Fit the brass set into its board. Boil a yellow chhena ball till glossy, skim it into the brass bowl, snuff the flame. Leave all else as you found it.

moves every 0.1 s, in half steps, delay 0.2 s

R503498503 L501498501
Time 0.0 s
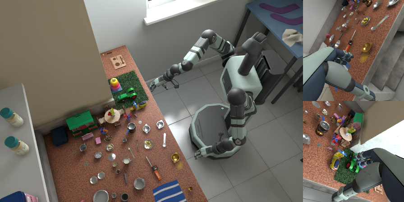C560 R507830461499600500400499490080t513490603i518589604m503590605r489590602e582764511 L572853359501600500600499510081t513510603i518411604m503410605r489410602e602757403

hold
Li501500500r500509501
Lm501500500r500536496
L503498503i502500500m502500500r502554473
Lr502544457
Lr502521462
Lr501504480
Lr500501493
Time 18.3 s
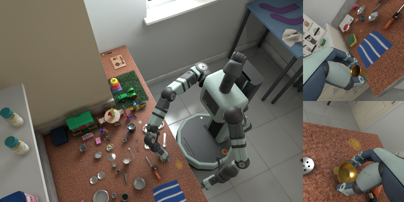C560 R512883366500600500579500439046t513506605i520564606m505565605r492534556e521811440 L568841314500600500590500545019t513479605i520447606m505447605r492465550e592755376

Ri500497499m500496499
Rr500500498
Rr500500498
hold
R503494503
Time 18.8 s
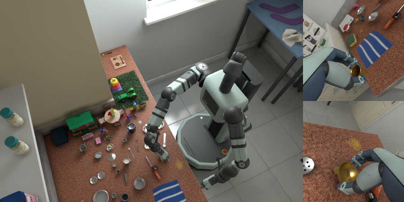C560 R512883366500600500579500439043t513508605i520565605m505564605r492534552e521811440 L568841314500600500590500545019t513479605i520447606m505447605r492465550e592755376

R500472503r500501499
R500448503500502500500
R500436508500504500500
R501434513500506500500
R500436520500510500500
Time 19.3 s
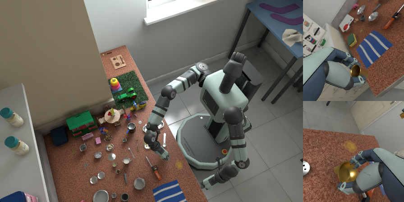C560 R512876366500600500579500438043t513508605i520565605m505564605r492535550e521807441 L568841314500600500590500545019t513479605i520447606m505447605r492465550e592754376

R499438530500514500500
R495438545500522500500
R495438559500532500500
R493448567500536500500e496430581
R495458568500536500500e499442581 L497498506500502500500
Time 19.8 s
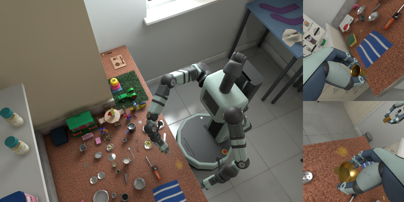C560 R511859374500600500569500427043t513508605i520565605m505564605r492535550e520789450 L568841314500600500590500545019t513479605i520447606m505447605r492465550e592755376

R493466567500536500500e505450575 L472498517500508500500
R490470567500536500500t501506499r500500499e512454571 L446496531500516500500
R492470568501536499500 L432494543500520500500
R493468569501536499500 L428492550499522499500
R495468568500536500500 L428492556499522501500
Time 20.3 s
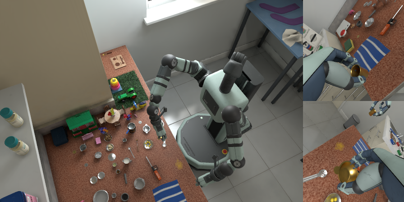C560 R509849392500600500540500408043t513508605i520565605m505564605r492535550e521772472 L560841318500600501593500537019t513479605i520447606m505447605r492465550e590755378

R493470567500536500500 L432494560499522501500
R493470567500536500500 L437494561500520500500
R495468565500536500500 L440496564500518500500
R495470565501536501500 L444496565500516500500e497500531
R493470567503536500500 L448496570500514500500e518488521
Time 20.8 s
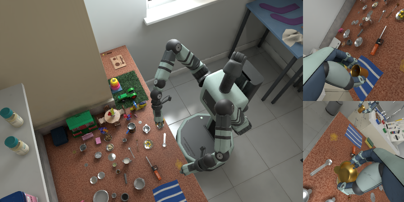C560 R507841410500600499506499400043t513509604i520565605m505564605r492535549e528763492 L541839333500600500598500518019t513479605i520447606m505447605r492465550e584757387

R495468565501536499500 L452496574501514501500e528482517
R495468565500536500500e537494562 L457496575501512501500e528484511
R493470564501536501500e529506565 L459498575500512500500e528486508
R493470564501536501500e516520569 L461498577499512501500e525486503
R493470564501536499500e498540576 L459498578499510501500e523488497
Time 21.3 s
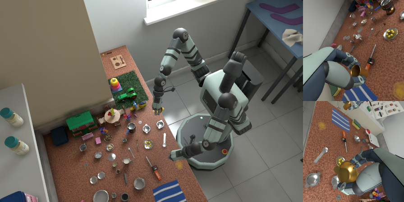C560 R505833428500600499472499404043t513509604i520565605m505564605r492535549e539759509 L527839353500600500600500505019t513479605i520447606m505447605r492465550e588754394

R495470562501536499500e486552571 L461498579500510500500e517492491
R495476554501530501500e488546552 L461496579500510500500e510496490
R496480541501524501500e492532534 L464496577500510500500e500500494
R500484528503516500500e496518518 L471498564501508501500e494502494
R501490516503510500500e497510508 L478500548501506501500e491502492
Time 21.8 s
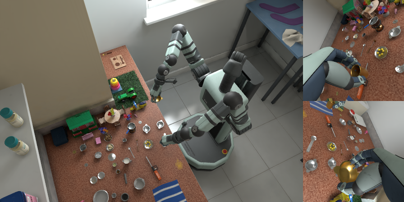C560 R502826444500600499444499417043t513509604i520565605m505564605r492535549e539769529 L515838374500600499600500495019t513479605i520447606m505447605r492465550e594752394

R503494506 L489500526501504501500e493502493
R503498500500502500500 L499498507e497502497
Le499502499
R503498500
hold
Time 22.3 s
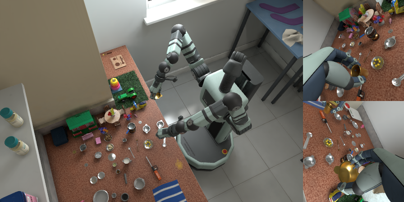C560 R502824447500600500438500422043t513509604i520565605m505564605r492535549e539772532 L511838383500600500600500491019t513479605i520447606m505447605r492465550e593752393

hold
R503498497 L503500497
R506498494 L503500494
L504500496
hold
hold
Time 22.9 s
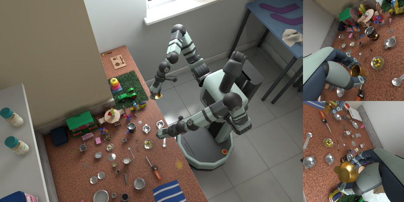C560 R502824447500600500438500422043t513509604i520565605m505564605r492535549e539772531 L511838382500600500600500491019t513479605i520447606m505447605r492465550e593752392

hold
B503497495
B508490486
B515481474
L496500504499500499500 B521473463
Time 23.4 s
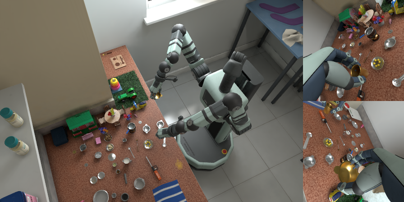C560 R502824448500600500437500422043t513509604i520565605m505564605r492535549e539772532 L510838383499600500599501490019t513479605i520447606m505447605r492465550e592752393

B526466452
B531459443
B535454436
Lt500494499i500504499m500503499 B537450431
B538447427
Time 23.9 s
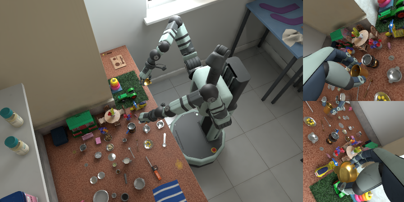C560 R483824478500600500425500434043t513509604i520565605m505564605r492535549e535772552 L480838413500600500596500473019t513479605i520447606m505447605r492465550e567752406

B539445425
B539446426
B538448429
B536452433
B532456439
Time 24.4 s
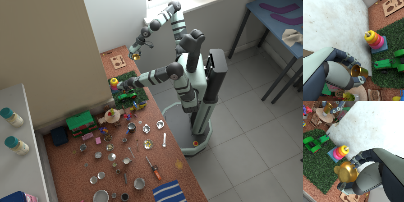C560 R466824532500600499410500457043t513509604i520565605m505564605r492535549e536772588 L445838471500600500585500448019t512479605i520447606m505448605r492465550e527752439

B528462448
Lt502493499 B524469457
B518478467
R501498493 B511486479
B505494491
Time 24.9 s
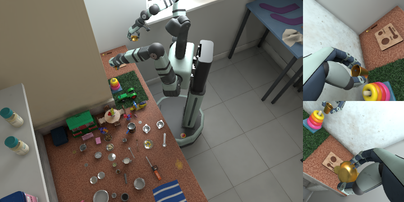C560 R463824574500600499403500476043t513509604i520565605m505564605r492535549e543772616 L430838518500600499573500432019t513479605i520447606m505448605r492465550e503752472

hold
hold
hold
hold
hold
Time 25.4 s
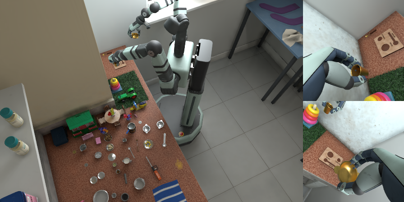C560 R464824578500600500402500479043t513509604i520565605m505564605r492535549e545772620 L429838522500600500571500430019t513479605i520447606m505448605r492465550e500752479

hold
hold
L496508521500502500500
L489520548500504500500e463518514
L485530569500506500500e446528512
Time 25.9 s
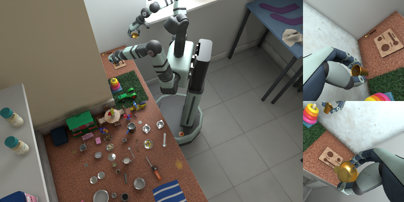C560 R463824578500600500402500479043t513509604i520565605m505564605r492535549e545772621 L429838523500600500571500430019t513479605i520447606m505448605r492465550e499752479

L482532578501506501500e445534522
L482532581501506501500e446540531
R503498497 L483532582500506500500e448546536
L482532581500506500500e449554537
L481534582503506500500e452558537
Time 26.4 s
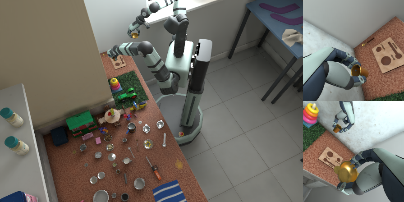C560 R463824578500600500402500479043t513509604i520565605m505564605r492535549e545772621 L424846544500600499567500426019t513479605i520447606m505448605r492465550e487759485

L482536581503508500500e452564537
L483540576501508501500e455570537
L486550565e461574537
L489558554501504501500e463578534
L492562540e470572527
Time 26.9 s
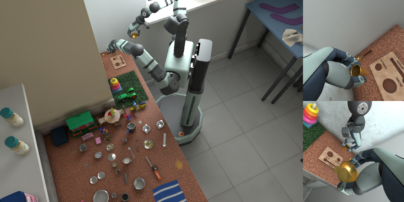C560 R463824578500600500402500479043t513509604i520565605m505564605r492535549e545772621 L418857566500600500563499422019t513479605i520447606m505448605r492465550e474776495

L494564525501502501500e476566519
L499562513e482556513
L501556504t500493498e484548507
L501532501
L501510499
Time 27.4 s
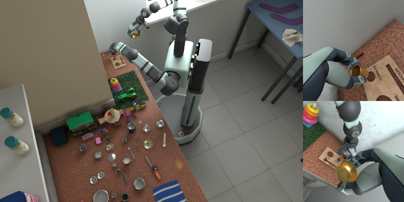C560 R463824578500600500402500479043t513509604i520565605m505564605r492535549e545772621 L416875574500600499561500421019t513479605i520447606m505448605r492465550e467793501

hold
hold
L499508493
L496516490
L496518493
L499514496t500495499i499503499m500502499
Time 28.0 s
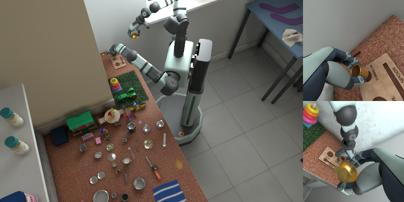C560 R463824578500600500402500479043t513509604i520565605m505564605r492535549e545772621 L416878574500600500561500421019t513479604i520447606m505448605r492465550e466797501

L503508497t500498500i500501500m500501500
Lt500501500i500499500m500499500
hold
Lt500501500i500499500m500499500
Lt500501500i500499500m500499500
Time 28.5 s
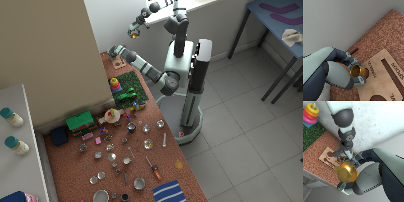C560 R463824578500600500402500479043t513509604i520565605m505564605r492535549e545772621 L415882573500600500561500421020t513479605i521446606m505447606r492465550e465799501

Lt500503500i500497500m500497500
Lt500506500i500492500m500492500r500501502
Lt500504500m500492500r500501504
Lt500502500r500501504
Lt500499500r500500503
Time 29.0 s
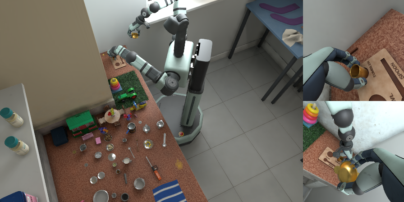C560 R463824578500600500402500479043t513509604i520565605m505564605r492535549e545772621 L415882573500600499561500421030t512484605i521440606m505441606r492466551e465799501

Lr500500502
Lr500500502
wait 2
L501478499t500502500i499498500m500498500
L501456499t500504500i499496500m500496500
L503442494
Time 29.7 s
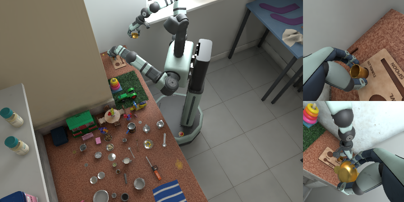C560 R463824578500600500402500479043t513509604i520565605m505564605r492535549e545772621 L415882573500600499561500421034t513484605i521437606m505438606r492466555e465799501

L507434493
L510420490
L511408483
L515408465500498500500
R499500496 L518418445500494500500
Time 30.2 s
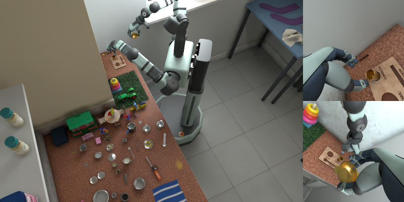C560 R463824578500600500402500479043t513509604i520565605m505564605r492535549e545772621 L416863572500600500561500421041t512487605i520434606m505434606r492466556e468789498

R482514487500502500500e466502500 L519436424500492500500
R460532480500506500500e436508499 L519450409499490499500
R445544476501508499500e421506492 L519464401500488497500
R439550473503510500500 L519472398500488500500
R439550471501510501500 L521474397500490500500
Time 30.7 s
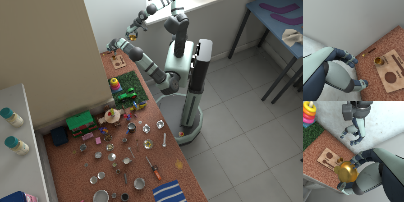C560 R457829576500600499402500481043t513509604i520565605m505564605r492535549e539772620 L421845554500600500566500425041t512487605i520433606m505434606r492466556e473770483

R440548472501508501500 L522472398500490500500e524468416
R440550472500508500500 L522472398499488499500e526474416
R439552473500508500500 L519474398499488499500
R442556473501508501500 L521476399499488499500
R448558473501508501500 L521476402500488500500
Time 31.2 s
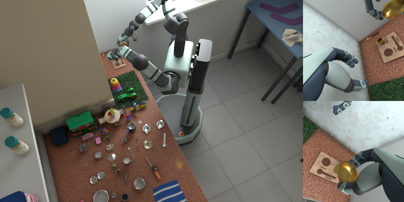C560 R440843568501600500401501490043t513509604i520565605m505564605r492535549e517771612 L427838526500600500574500433041t512487605i520433606m505434606r492466556e481759460

R457562478501506501500 L518480425500492500500
R465562482500504500500 L511486452497496500500
R472562486500504500500 L506494477497498500500
R479560487
R486560489500502503500
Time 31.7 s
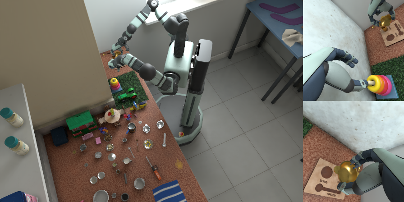C560 R427860562502600501400502495043t513509604i520565605m505564605r492535549e500777602 L431834507500600500579500438041t512487605i520433606m505434606r492466556e490756442

R491560489
R496558490
R497550492500500500500
R500530497
R501510499
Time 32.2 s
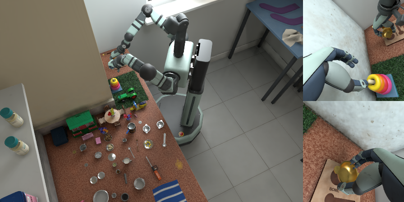C560 R423876559501600501400501497043t513509604i520565605m505564605r492535549e490786598 L431834507500600500579500438041t512487605i520433606m505434606r492466556e491755441

hold
hold
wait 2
R503498503 L503498503
L503498503
R501498501
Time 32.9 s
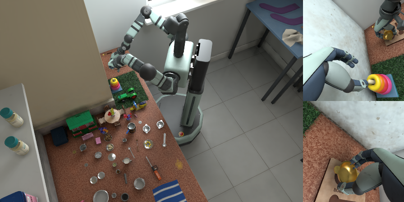C560 R423879559501600501400501497043t513509604i520565605m505564605r492535549e488789597 L431834507500600500579500438041t512487605i520433606m505434606r492466556e491755441

hold
hold
R504506501
R506514503
R503516503
R501514501t499504500i499498500m500497499
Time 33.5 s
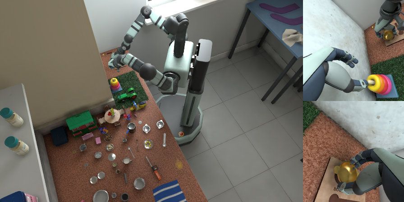C560 R423880560501600501400501497043t513509604i520565605m505564605r492535549e488789598 L431834507500600500579500438041t512487605i520433606m505434606r492466556e491755442

R503508500t500501500i500499500m500499500
Rt500499500i500501500m500501500
hold
Rt500499500i500502500m500502500
Rt500498500m500502500
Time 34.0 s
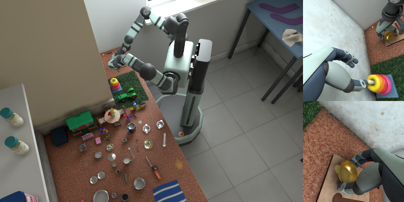C560 R424883560501600501400501497044t513508604i520565605m505564605r492535549e488791598 L431834507500600500579500438041t512487605i520433606m505434606r492466556e491755442

Rt500496500i500503500m500504500
Rt500494500i500508500m500508500r500500502
Rt500494500i500509500m500510500r500499504
Rt500497500r500499505
Rt499500500
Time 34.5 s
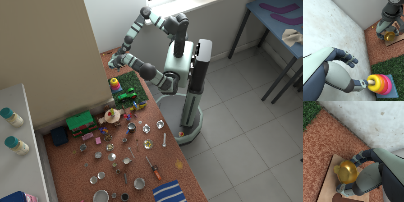C560 R424883560501600501400501497055t513503604i520571605m505570605r492535550e488791598 L431834507500600500579500438041t512487605i520433606m505434606r492466556e491755442

Rt500501500r500500502
Rr500500501
Rr500500501
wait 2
R500476500
R501454501500502500500t500503500i500497500m500498500
R499450510500510500500t500506500i500494500m500495500
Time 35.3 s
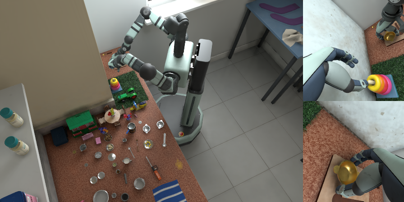C560 R424883560501600501400501497061t513502604i520576605m505576605r492534555e488791598 L431834507500600500579500438041t512487605i520433606m505434606r492466556e491755442

R494456520500520500500t500510500i500491500m500492500
R490460530499528501500t500511500i500489500m500490500
R487464535500532503500t500512500i500489500m500489500
R486466540501534501500t500511500i500489500m500488500
R487468538500534500500t500509500i500495500m500495500
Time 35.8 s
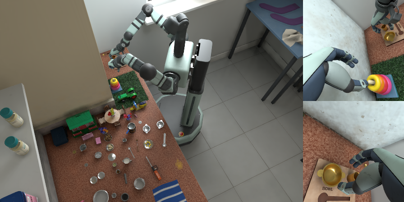C560 R422871564501600500401501510044t513511604i520567605m505569605r492534555e491784597 L431834507500600500579500438041t512487605i520433606m505434606r492466556e491755442

R490472530500528500500t500502500i500496500m500495500
R494480520501520501500t500503500m500497500
R497488511501512501500t500506498i499496499m500495498
Rt499500500i500499500m500499500
Rt500502500i500499500m500498500
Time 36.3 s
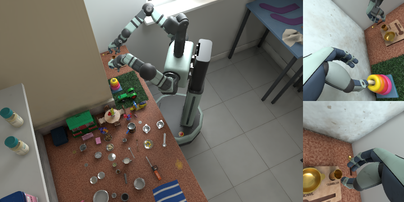C560 R419864572500600500407500536023t513521604i520557605m505557605r492534555e492781594 L431834507500600500579500438041t512487605i520433606m505434606r492466556e491755442

R503500500t501510498i500495499m500495499r500500498
Rt500500501i500501500m500499500r500500501
Rt500497501m500502501r500500501
R503500500i500503501m500503501
hold
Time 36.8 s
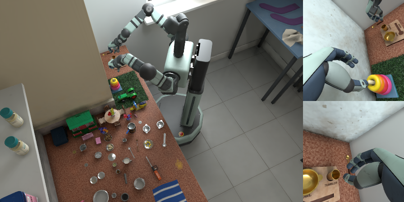C560 R418863573500600501408500538013t513528604i520554605m505553605r492534555e491780594 L431834507500600500579500438041t512487605i520433606m505434606r492466556e491755442

R503500500
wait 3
R501498501
R503498506 B499501502
R504498510 B499501503
R504498513500502500500e501508513 B498501505
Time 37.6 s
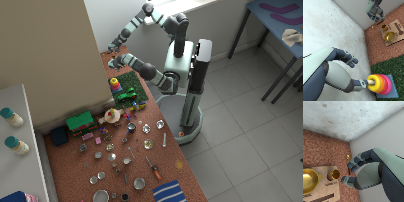C560 R418864573500600500408500538019t513523605i520556605m505555605r492534556e491780594 L431834507500600500579500438041t512487605i520433606m505434606r492466556e491755442

R504498516 B498502507
R506500523500504500500 B497503509
R506498525500504500500 B496503510
R506498528500504500500 B496503512
R509498534500506500500 B495504513
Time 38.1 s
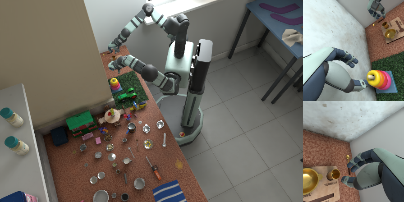C560 R418864573500600500407500538019t513523605i520556605m505555605r492534556e492781595 L432834503500600500580500440041t512487605i520433606m505434606r492466556e493755439

R507500538500506500500 B495504515
R507498541500506500500 B494505516
R509498545501508501500 B494505518
R510498547501508501500 B493505519
R512498548500508500500 B493505520
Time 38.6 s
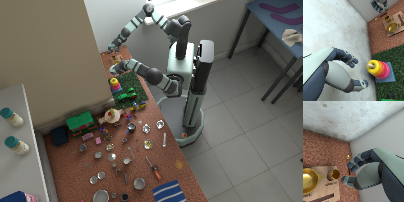C560 R418864573500600500407500538019t513523605i520556605m505555605r492534556e492781594 L435834493500600500584500445041t512487605i520433606m505434606r492466556e499755433

R512500554500508500500 B493506520
R510498555500508500500 B493506521
R510498555500508500500 B492507522
R512498557500510500500 B492507523
R513500558500510500500e519512532 B492507524
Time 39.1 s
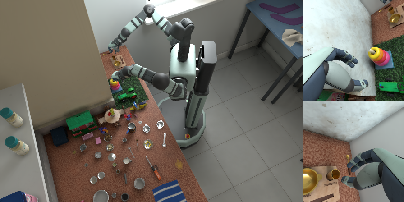C560 R418864574500600500407500538019t513523605i520556605m505555605r492534556e493782593 L440834481500600500588500452041t512487605i520433606m505434606r492466556e508755426

R512498559500510500500e519514532 B491506524
R512500562500510500500 B491507524
R512498562500508500500 B491507524
R512498559500508500500 B492507525
R512498559501510501500 B492507525
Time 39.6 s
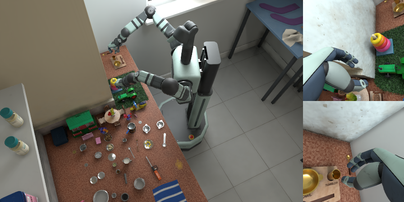C560 R418864573500600500407500538019t513523605i520556605m505555605r492534556e495784592 L447834466500600500592500460041t512487605i520433606m505434606r492466556e520756418

R512498559501510501500 B492507524
R512498559501510499500 B491506523
R510496558500510500500 B491506523
R512498557500508500500 B492506522
R512498554500508500500 B493506522
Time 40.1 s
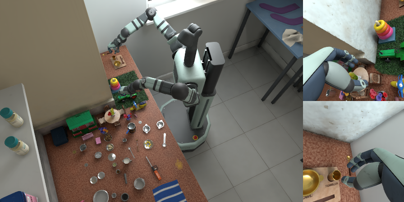C560 R418864573500600500407500538019t513523605i520556605m505555605r492534556e497786590 L455834452500600500595500468041t512487605i520433606m505434606r492466556e532756411

R509500551500508500500 B493506521
R509500548500508500500 B493506520
R509498545501508501500 B493506518
R510498544501508501500 B494505517
R509498540500506500500e510512518 B494504516
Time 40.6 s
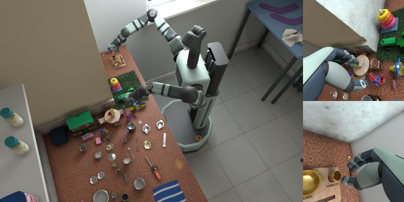C560 R418864572500600500407500537019t513523605i520556605m505555605r492534556e498788588 L463834440500600500597500476041t512487605i520433606m505434606r492466556e543756405

R506498537500506500500e509512517 B495504515
R506500534 B495504514
R506498528500504500500 B496504512
R506496523500504500500 B497503510
R506496520500504500500 B497502508
